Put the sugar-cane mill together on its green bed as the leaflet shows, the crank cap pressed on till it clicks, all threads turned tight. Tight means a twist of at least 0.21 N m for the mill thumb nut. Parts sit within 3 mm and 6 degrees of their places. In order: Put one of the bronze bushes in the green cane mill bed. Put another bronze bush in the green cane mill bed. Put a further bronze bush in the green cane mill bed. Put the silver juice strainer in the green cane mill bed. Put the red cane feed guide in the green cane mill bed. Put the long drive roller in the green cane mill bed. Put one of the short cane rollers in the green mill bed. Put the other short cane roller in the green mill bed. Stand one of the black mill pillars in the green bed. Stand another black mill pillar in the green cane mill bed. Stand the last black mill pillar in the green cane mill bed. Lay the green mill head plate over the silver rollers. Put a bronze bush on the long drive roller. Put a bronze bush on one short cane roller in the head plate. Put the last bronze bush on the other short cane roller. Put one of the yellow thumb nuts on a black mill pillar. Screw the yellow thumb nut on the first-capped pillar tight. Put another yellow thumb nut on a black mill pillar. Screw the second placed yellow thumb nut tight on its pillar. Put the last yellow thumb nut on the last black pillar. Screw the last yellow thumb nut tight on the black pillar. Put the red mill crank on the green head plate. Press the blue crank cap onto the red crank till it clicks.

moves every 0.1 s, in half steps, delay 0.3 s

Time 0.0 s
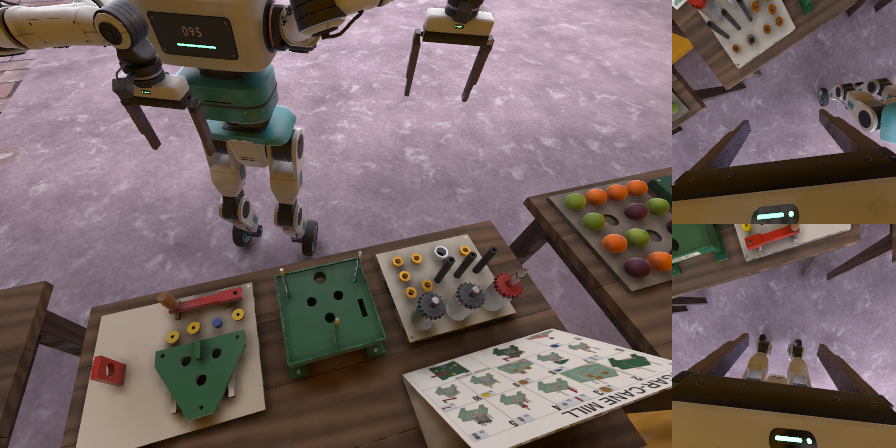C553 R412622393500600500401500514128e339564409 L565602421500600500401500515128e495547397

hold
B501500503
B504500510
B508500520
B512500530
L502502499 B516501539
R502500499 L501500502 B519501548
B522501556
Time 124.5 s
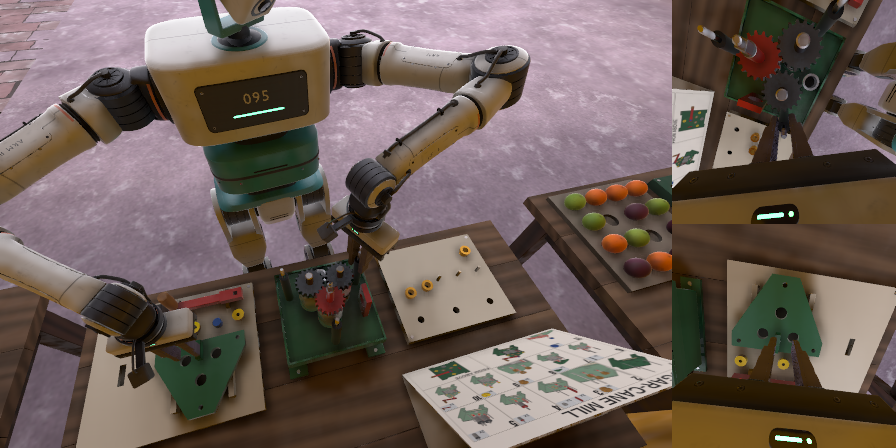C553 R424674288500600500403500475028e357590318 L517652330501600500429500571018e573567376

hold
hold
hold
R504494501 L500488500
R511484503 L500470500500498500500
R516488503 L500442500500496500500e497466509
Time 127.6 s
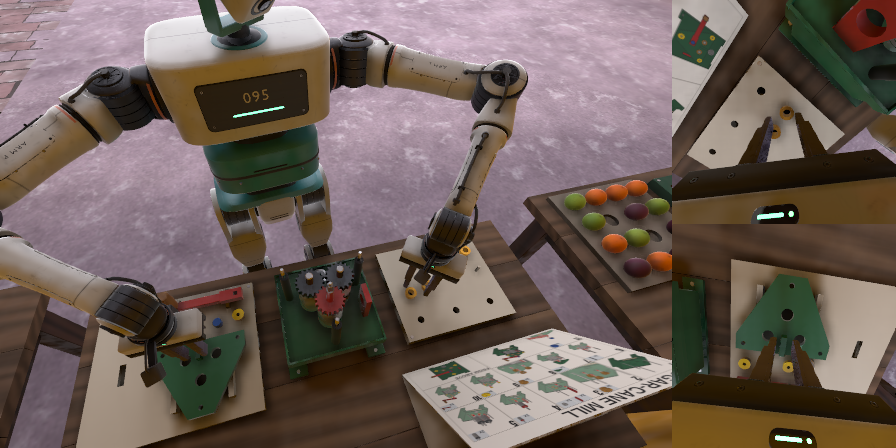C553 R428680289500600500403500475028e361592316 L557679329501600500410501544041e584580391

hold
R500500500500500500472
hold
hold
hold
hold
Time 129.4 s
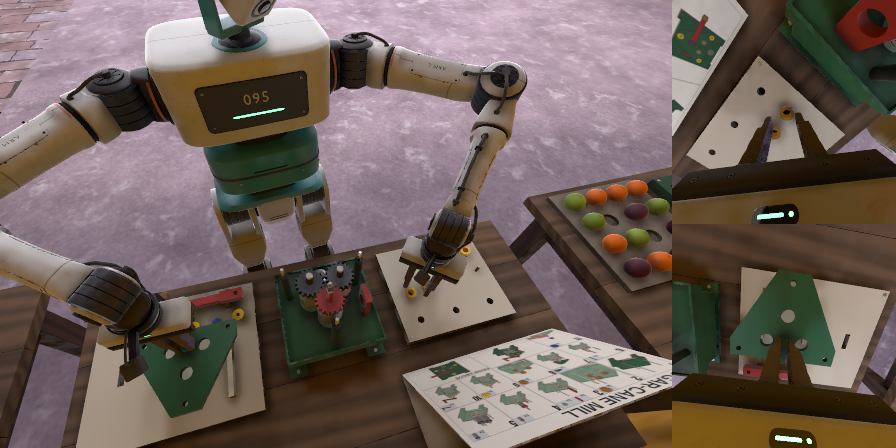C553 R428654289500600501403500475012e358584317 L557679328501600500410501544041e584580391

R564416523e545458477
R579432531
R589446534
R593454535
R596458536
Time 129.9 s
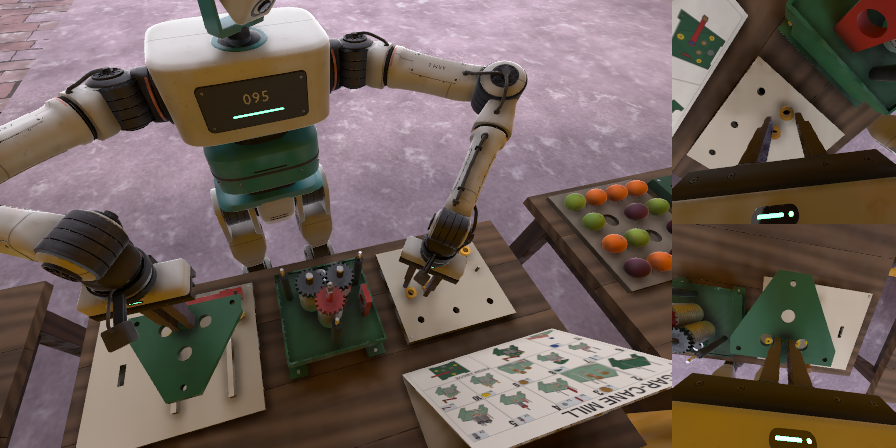C553 R441633294500600501403500475012e369574312 L557679329501600500410501544041e584580391

R596458538
R594458537e587468491
R594458537e585468498
R594458537e590468505
R594458537e590470511
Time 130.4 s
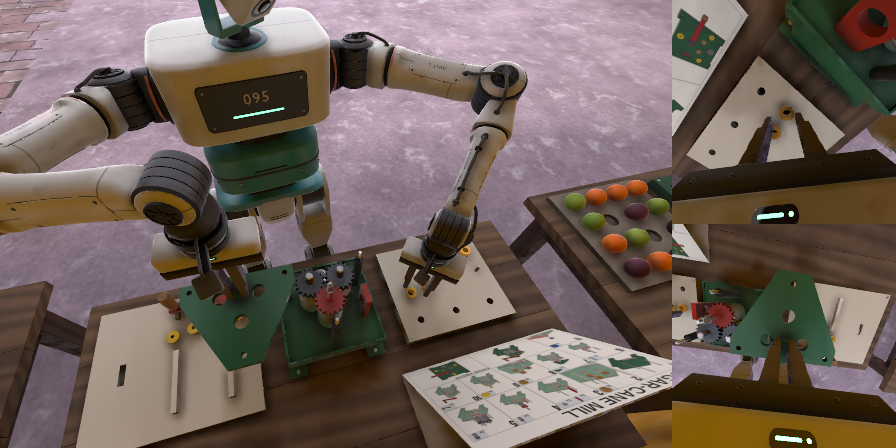C553 R466622304499600501403500475012e393567307 L557679328501600500410501544041e584580391

R594460537e590472517
R591478536e586482520
R582498532e578494521
R552518519e546504512
R521528506
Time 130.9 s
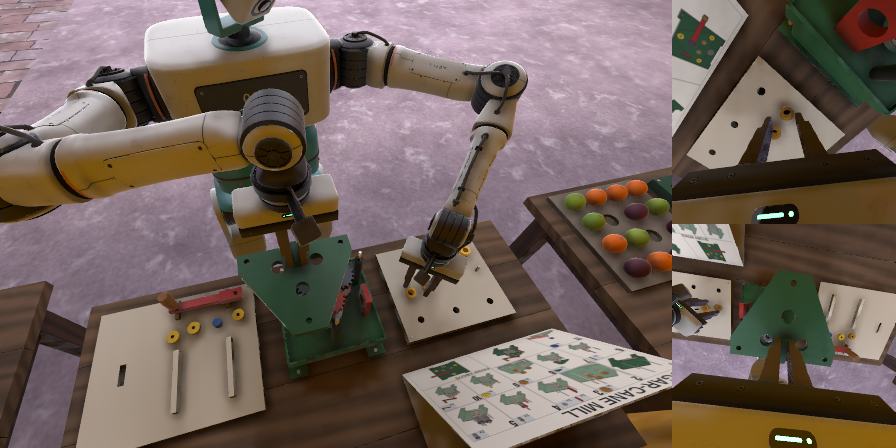C553 R494614315499600501403500475012e418560310 L557679329501600500410501544041e584580391

R502522499
R497510499
hold
hold
R500496500
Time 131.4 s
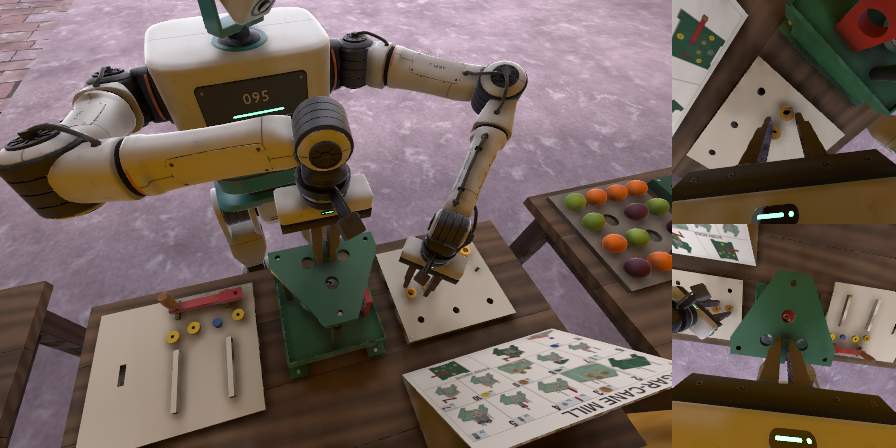C553 R499619317500600501403500475012e425562311 L557679328501600500410501544041e584580391

R500496500497500499500
hold
hold
R497506511
R496520520
R497536518498500501500
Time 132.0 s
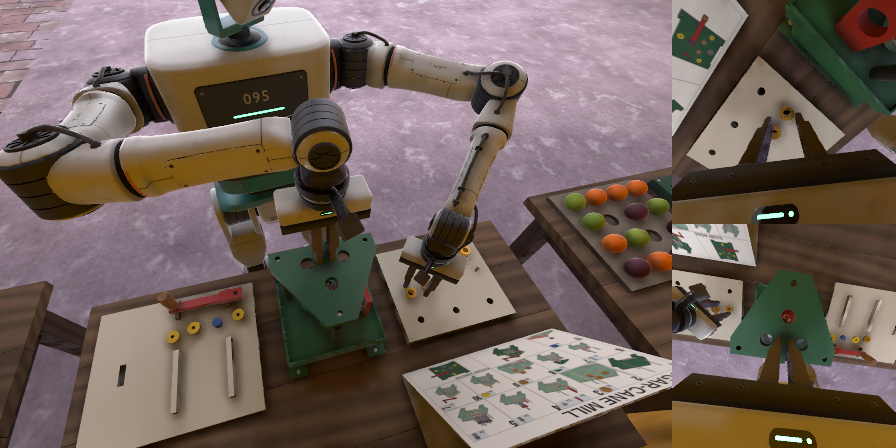C553 R499619317501600500403501475012e424562311 L557679329501600500410501544041e584580391

R499542509
R499542503
R498536501
R498528501
R500516500
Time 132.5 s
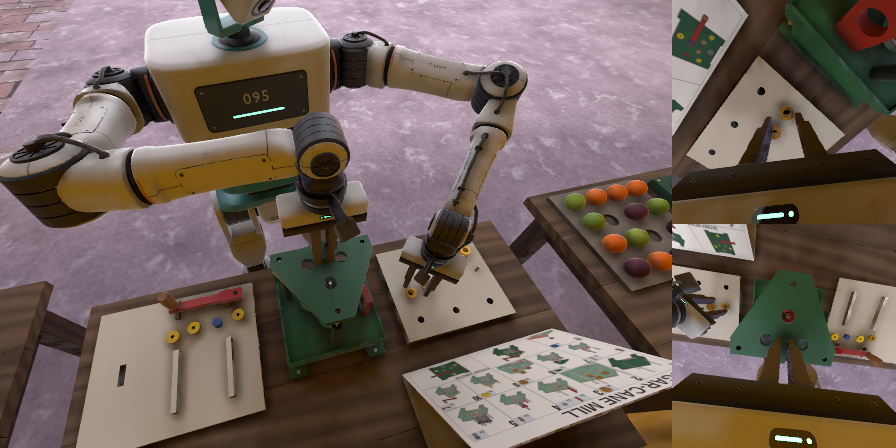C553 R498628320500600500403500475012e424567310 L557679329501600500410501544041e584580391

R500506500
hold
hold
hold
R500508500
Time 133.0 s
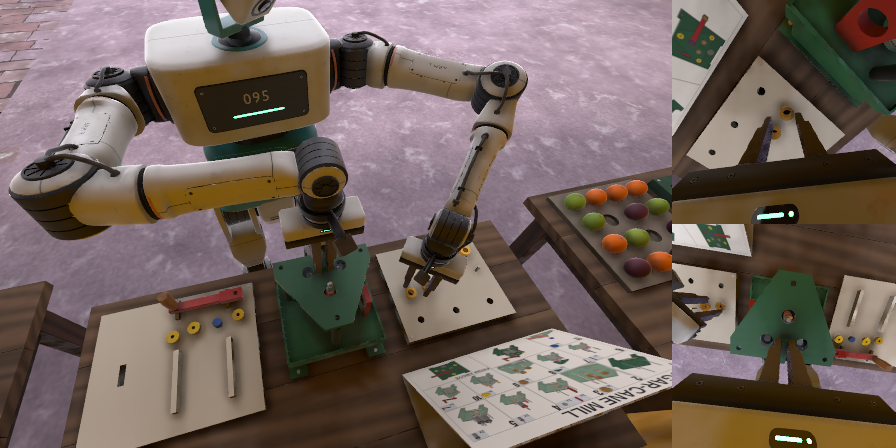C553 R498635320500600500403500475012e424569309 L557679329501600500410501544041e584580391

R500522500
R500528500
R500522500
R500512500
R500506500500500500516
hold
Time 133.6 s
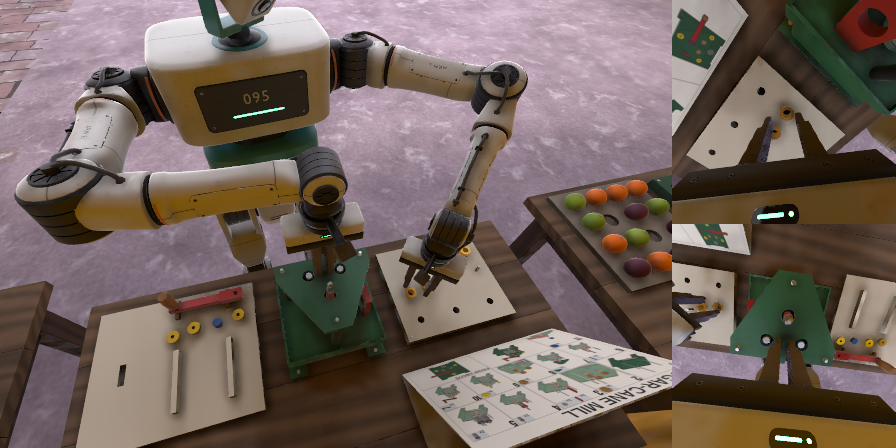C553 R498640320500600500403500475012e424572309 L557679328501600500410501544041e584580391

hold
hold
hold
hold
R500498500 L498498501
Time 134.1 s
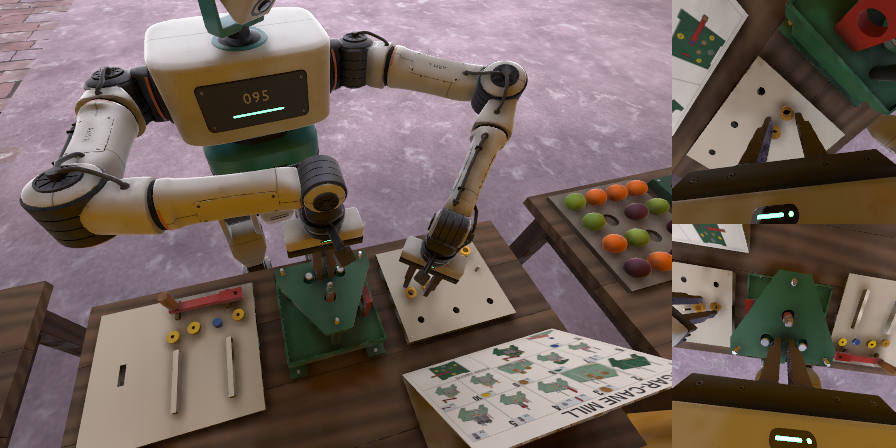C553 R498641320500600500403500475027e424573309 L557679329501600500410501544041e584580391

R498482501 L496486499
R494460500 L493478498
R473438496 L493494498
R450430495 L495516497
R424458491 L497518499
R403494487500500500514
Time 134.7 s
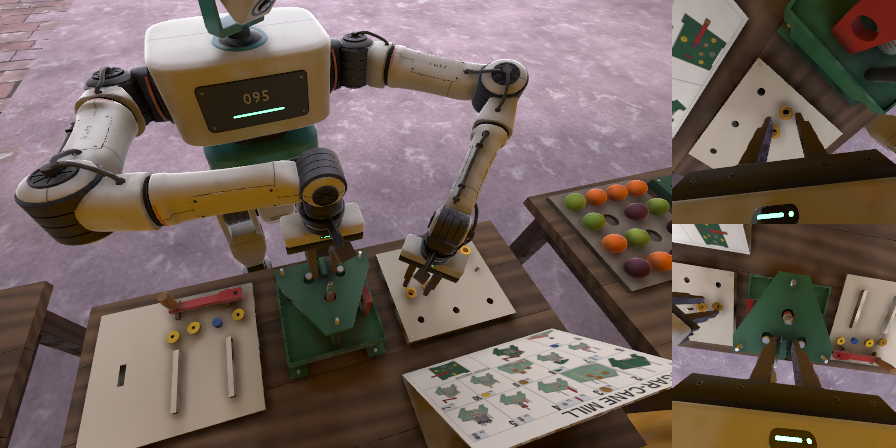C553 R497635320500600500403500475028e421569308 L556676328501600500410501544041e584579391

R395516486
R395524488e398512497
R397528487e399512505
R397528487
R395530488
